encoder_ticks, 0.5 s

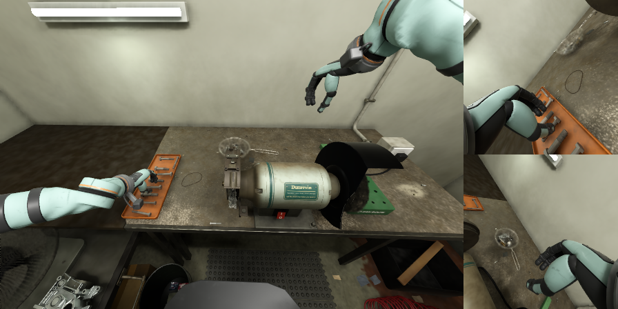R joints 90 72 -49 106 118 -102 72, 484 -199 375, 0 0 -100, 96 28 0, 28, tips 12 19 104, 18 59 105, 4 59 106. L joints 36 89 -56 131 37 -55 90, 430 307 81, 22 0 -97, -97 12 -22, 24, tips 13 -21 104, 17 -58 105, 3 -58 105. Torso joints 324. Base. Head 2 40. Camera 102 4 551, 73 2 -68, 3 -100 0
3076,2866,1488,3250,3395,882,2870,28,12,19,104,18,59,105,4,59,106,2457,3059,1415,3542,2466,1425,3078,24,13,-21,104,17,-58,105,3,-58,105,324,0,0,2048,2068,2504

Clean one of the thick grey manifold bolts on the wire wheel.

3076,2866,1488,3250,3396,882,2870,28,12,19,104,18,60,105,4,59,105,2485,3074,1404,3477,2614,1406,3073,24,13,-21,104,17,-58,105,3,-57,105,324,0,0,2048,2068,2504
